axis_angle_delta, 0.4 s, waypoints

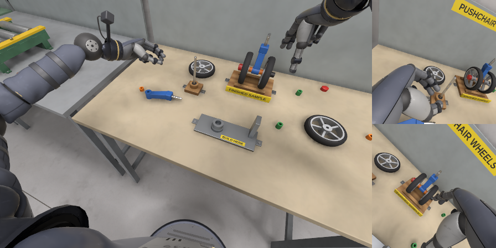R 586 -168 289, 0 0 -100, 100 0 0, 96, tips 15 -12 123, 24 105 124, 6 106 125, -10 40 66, -21 39 60. L 635 224 197, 9 -85 -52, -99 -10 0, 17, tips 16 -32 123, 23 -64 125, 6 -64 125, -10 -40 65, -21 -39 59. Base. Camera 123 16 529, 59 13 -80, 21 -98 0

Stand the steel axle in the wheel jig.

right position: 0.0 0.0 0.0; thumb: 0.0 0.0 0.0; index: 0.0 0.0 0.0; middle: 0.0 0.0 0.0; ring: 0.0 0.0 0.0; little: 0.0 0.0 0.1
left position: 7.7 -5.9 -6.8; rotation: -0.99 -0.13 0.11 28.4; gripper: 2.6; thumb: -0.1 0.5 0.2; index: 0.0 -0.4 0.1; middle: 0.0 -0.4 0.1; ring: 0.0 0.0 0.2; little: 0.0 0.0 0.1
base: 0.0 0.0 0.0
